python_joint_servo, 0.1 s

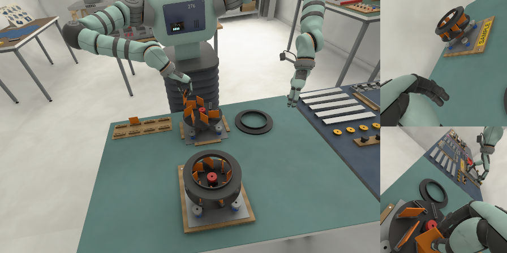R joints 79 59 -85 120 89 -45 20, 390 -62 186, -1 -2 -100, 29 96 -2, 0, tips 13 34 105, 20 45 105, 4 44 106. L joints 99 75 -125 94 -65 16 162, 530 330 173, 0 0 -100, -87 50 0, 46, tips 13 -10 104, 20 -68 105, 6 -69 105. Torso joints 315. Base. Camera 1099 -88 644, -74 3 -67, 13 99 -10
right.servo_j([1.385, 1.022, -1.485, 2.093, 1.552, -0.794, 0.356])
right.gripper.move(0.000)
right.move_thumb(0.013, 0.034, 0.105)
right.move_index(0.020, 0.045, 0.105)
right.move_middle(0.004, 0.044, 0.106)
left.servo_j([1.722, 1.311, -2.182, 1.642, -1.126, 0.283, 2.828])
left.gripper.move(0.046)
left.move_thumb(0.013, -0.010, 0.104)
left.move_index(0.020, -0.068, 0.105)
left.move_middle(0.006, -0.069, 0.105)
torso.move(0.315)
base.move(0.000, 0.000, 0.000)

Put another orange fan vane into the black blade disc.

right.servo_j([1.423, 0.814, -1.458, 2.071, 1.230, -1.019, 1.096])
right.move_thumb(0.014, 0.048, 0.100)
right.move_index(0.019, 0.039, 0.102)
right.move_middle(0.004, 0.036, 0.102)
left.servo_j([1.721, 1.312, -2.181, 1.642, -1.125, 0.283, 2.826])
left.move_thumb(0.014, -0.010, 0.104)
left.move_index(0.020, -0.069, 0.105)
left.move_middle(0.005, -0.069, 0.105)
